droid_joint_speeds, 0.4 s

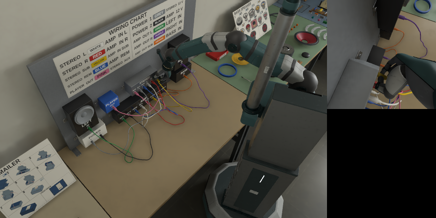R joints -85 65 62 37 129, 105 723 195, -42 62 -66, 59 -37 -72, 0, tips 17 37 105, 19 56 108, 6 45 62. Torso joints 803. Base. Camera -948 239 1326, 59 24 -77, 38 -93 0

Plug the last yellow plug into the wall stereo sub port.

[0.01, 0.01, -0.02, 0.01, -0.01, 1.00, 0.000, 0.000, 0.000, 0.000, 0.000, 0.000, 0.000, 0.000, 0.000, 0.000, 0.000, 0.000, -0.002]
